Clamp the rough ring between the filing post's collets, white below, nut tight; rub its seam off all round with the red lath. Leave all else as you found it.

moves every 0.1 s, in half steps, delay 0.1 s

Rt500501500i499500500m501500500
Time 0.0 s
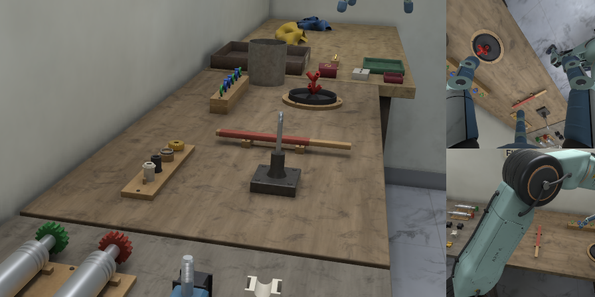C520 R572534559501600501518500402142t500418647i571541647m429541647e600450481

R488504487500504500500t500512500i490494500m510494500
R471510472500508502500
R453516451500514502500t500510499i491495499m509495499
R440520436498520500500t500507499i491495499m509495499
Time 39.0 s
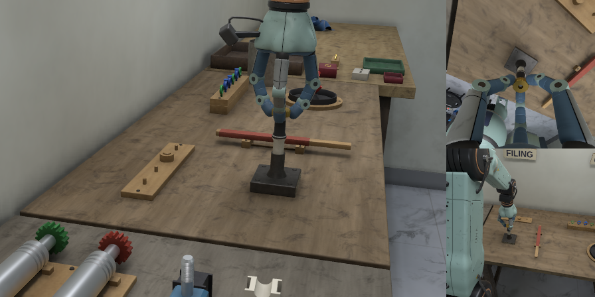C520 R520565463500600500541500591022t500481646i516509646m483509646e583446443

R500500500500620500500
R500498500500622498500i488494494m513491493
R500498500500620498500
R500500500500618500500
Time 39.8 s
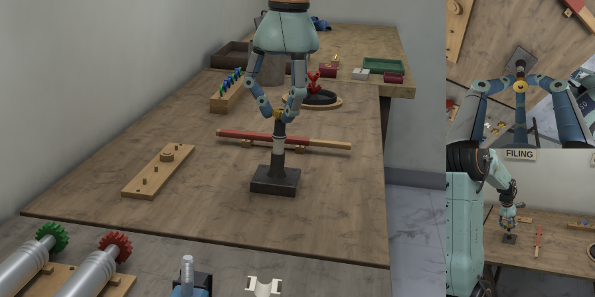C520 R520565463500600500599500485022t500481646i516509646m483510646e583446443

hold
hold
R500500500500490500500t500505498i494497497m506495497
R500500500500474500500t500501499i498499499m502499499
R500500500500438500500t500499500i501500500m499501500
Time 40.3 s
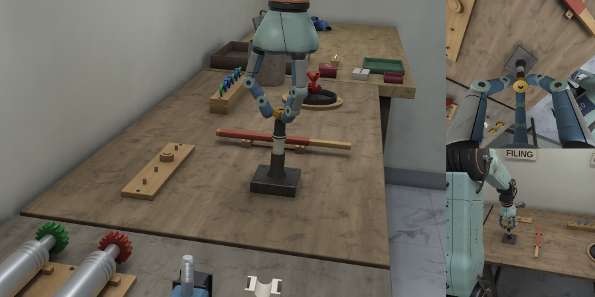C520 R520565463500600500600500490023t500481646i517510646m483509647e583446443

R500500500500402500500t500497500i503501500m497502500
R500500500500384500500t500496500i504502500m497502500
R500500500500380502500
R500500500500378502500i502501500
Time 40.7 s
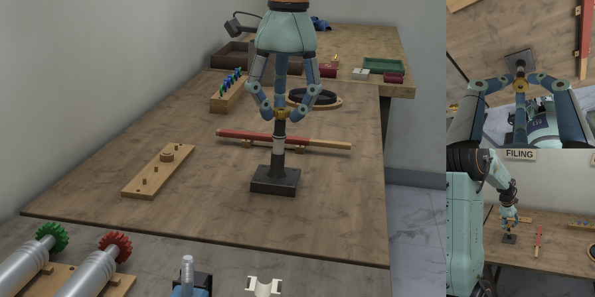C520 R520565463500600500581500558030t500477646i520512646m479511647e583446443

R500500500500380500500t500499500m499501500
R500500500500380500500t500499500
R500500500500378502500
R500500500500380502500
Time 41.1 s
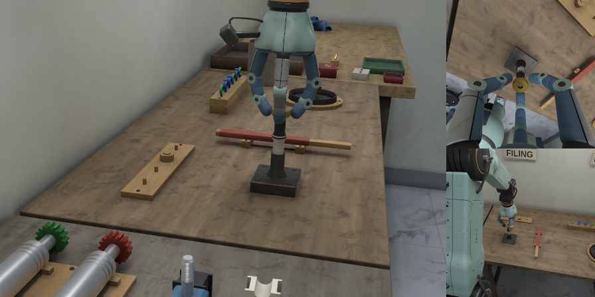C520 R520565463500600500493500600033t500475646i521512646m478512647e583446443

R500500500500380500500
R500500500500378500500
R500500500500380500500
R500500500500378500500i501500500
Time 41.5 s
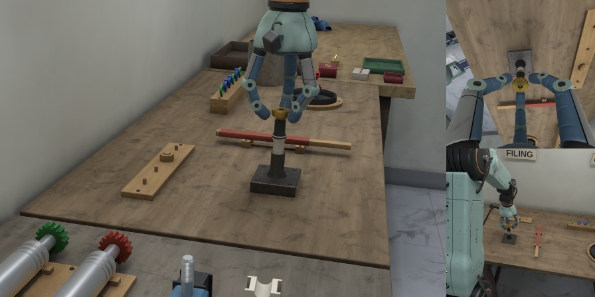C520 R520565463500600500425500566033t500475646i521512646m478512647e583446443

R500500500500380502500
R500500500500380502500
R500500500500380500500
R500500500500380500500
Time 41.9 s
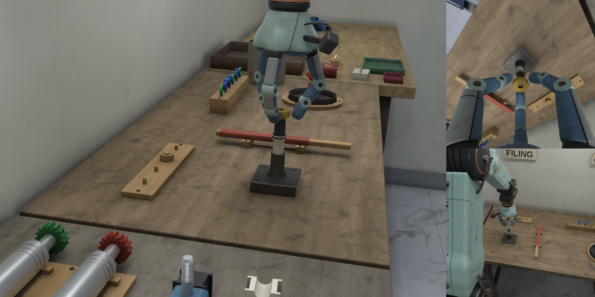C520 R520564463500600500401500483034t500475646i522512646m478512647e583446443

R500500500500378502500
R500500500500378502500
R500500500502380500500
R500500500502380500500
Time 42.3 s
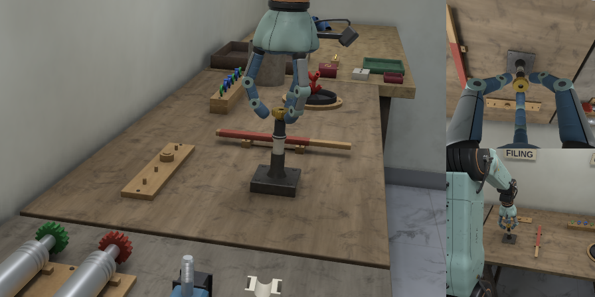C520 R520565463500600500462500407034t500475646i522512646m478512647e583446443

R500500500500378500500
R500500500500378502500
R500500500500380502500
R500500500500382500500
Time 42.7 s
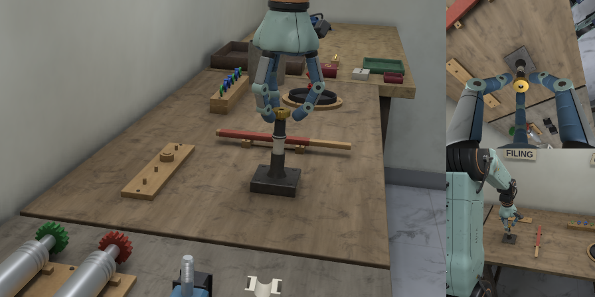C520 R520565463500600500549500413034t500475646i522512646m478512647e583446443

R500500500500388500500
R500500500500428502500
hold
R500500500500496500500
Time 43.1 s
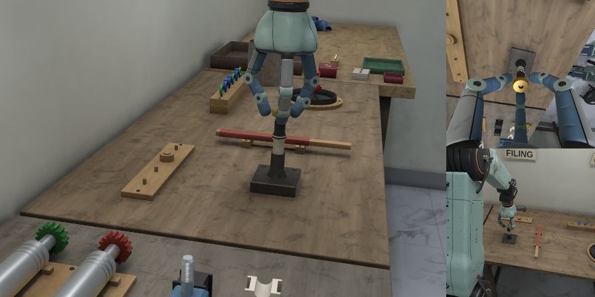C520 R520565463500600500587500450034t500475646i522512646m478512647e583446443

R500500500
Rt500505500i496498500m505497500
R500500500500502500500
R500500500500504500500t500505500i496498500m505497499
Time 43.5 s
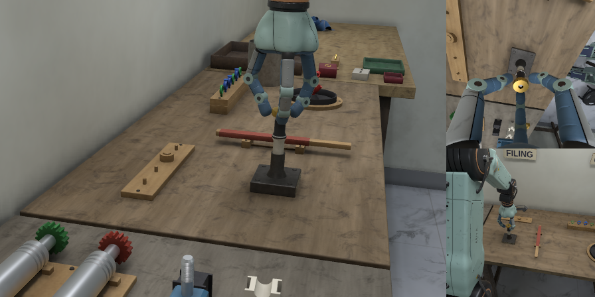C520 R520565463500600500587500451029t500478646i520511646m480511647e583446443

R500500500500512500500t500505500i496498500m505497499
R500500500500526500500t500499500i496498500m501500499
R500500500500562500500t500502499i497499499m504498499
R500500500500598498500t500506497i492496496m509494496
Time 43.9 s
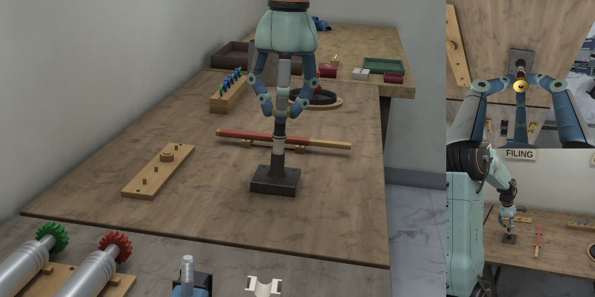C520 R520564463500600500572500431025t500480647i518509647m483511647e583446443

R500500500500618498500t500511495i488494493m513491493
R500500500500620500500t500511495i487494493m514490492
R500500500500620500500
R500500500500620498500m513490493
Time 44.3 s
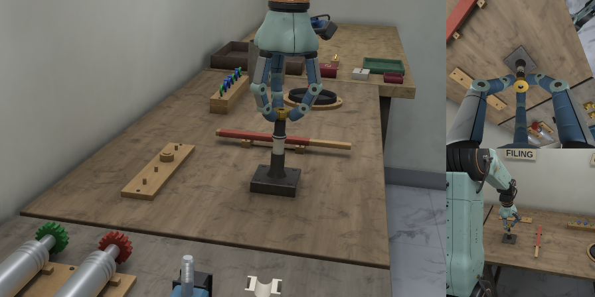C520 R520565463500600500493500400022t500481646i517509646m484510646e583446443

R500500500500620498500
R500500500500622500500
R500498500500620500500
R500498500498620500500
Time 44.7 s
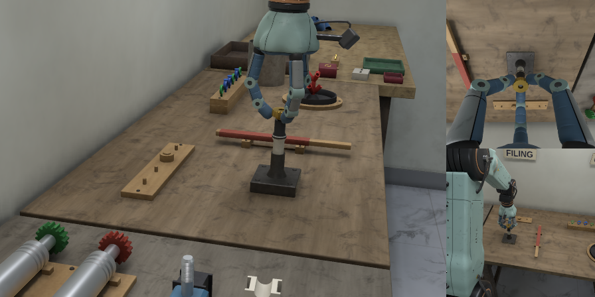C520 R520565463500600500417500444022t500481646i517509646m484510646e583446443

R500500500498620500500
R500500500500620498500
R500500500500622498500
R500500500500620500500
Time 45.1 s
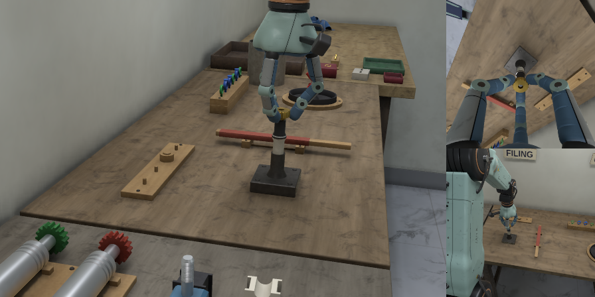C520 R520565463500600500404500529022t500481646i517509646m484510646e583446443

R500498500500622500500
R500500500500622500500
R500500500500620500500i487495494m512490493
R500498500498620500500
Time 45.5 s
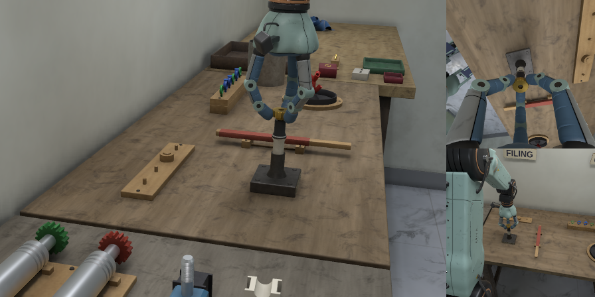C520 R520565463500600500464500593022t500481646i517509646m484509646e583446443

R500500500498620500500
R500500500500620500500
R500500500500620498500
R500500500500620498500
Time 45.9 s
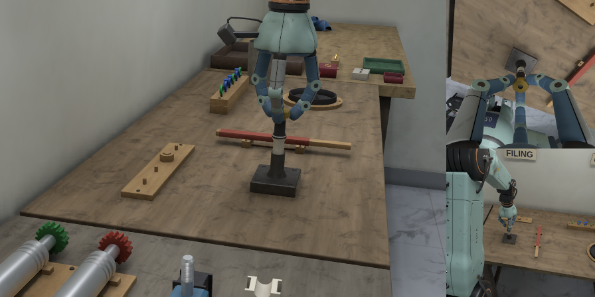C520 R520565463500600500539500592022t500481646i516509646m483509646e583446443

R500500500500622500500
R500498500500622500500
R500498500500620500500
R500500500500612498500
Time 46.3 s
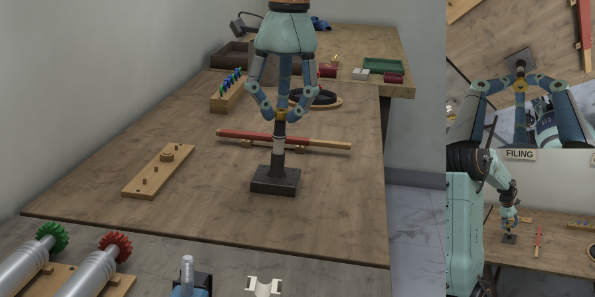C520 R520565463500600500599500516022t500481646i516509646m483509647e583446443

R500500500500572500500
R500500500500526500500
hold
hold
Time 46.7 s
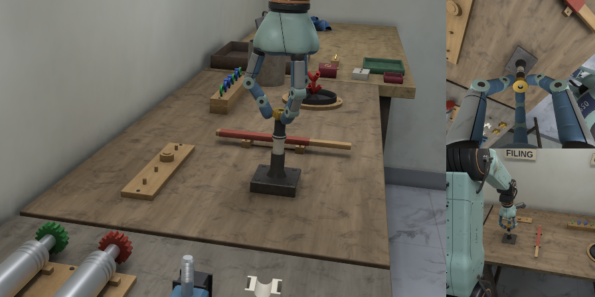C520 R520565463500600500599500483022t500481646i516510646m483509647e583446443

R500498500500490500500t500508497i491495496m510493495
R500498500500474500500t500503499i497498499m503497499
R500500500500436500500t500499500i501500500m499501500
R500500500500400500500t500497500i503501500m498502500
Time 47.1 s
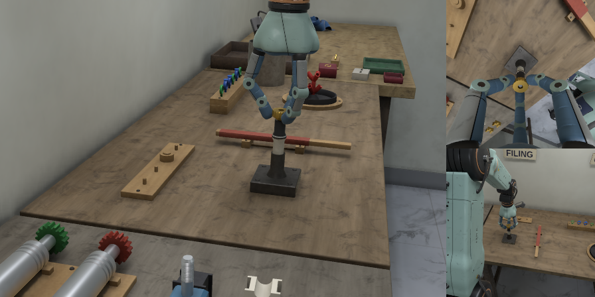C520 R520565463500600500600500507024t500480646i517510646m482509647e582446443

R500500500500382502500t500496500i504502500m497503500
R500500500500380502500
R500500500502380502500
R500500500502380500500t500499500
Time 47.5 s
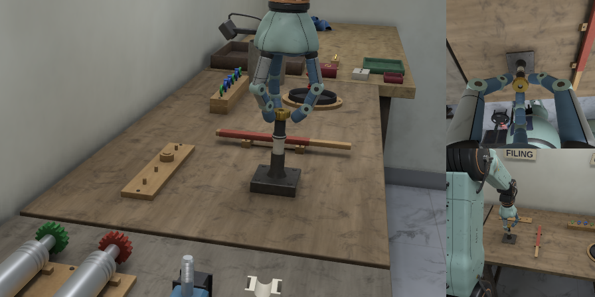C520 R520565463500600500558500582031t500476647i520512646m479511647e583446443

R500500500500380500500i501500500
R500500500500380500500m500501499
R500500500500380500500
R500500500500380500500
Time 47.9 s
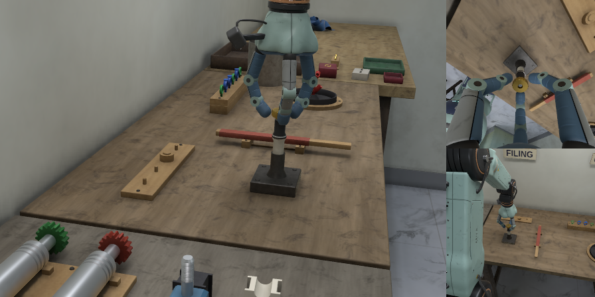C520 R520565463500600500483500598032t500476647i521512646m479512647e583446443

R500500500500382500500
R500500500500380502500
R500500500500380500500
R500500500500380500500
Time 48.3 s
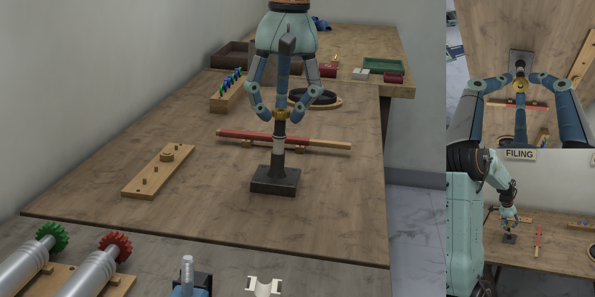C520 R520565463500600500413499549033t500476647i521512646m479512646e583446443

R500500500500378500500
R500500500500380500500
R500500500500382500500
R500500500500378500500
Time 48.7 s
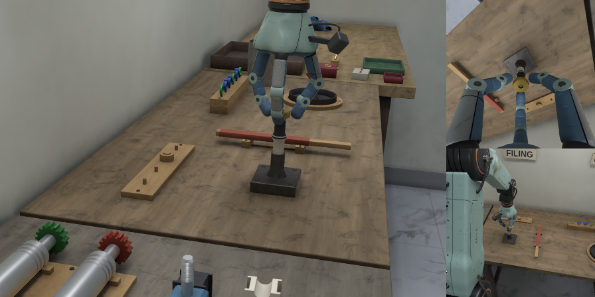C520 R520565463500600500407500462033t500476647i521512646m479512646e583446443

R500500500500378502500
R500500500500380502500
R500500500500380500500
R500500500500380500500
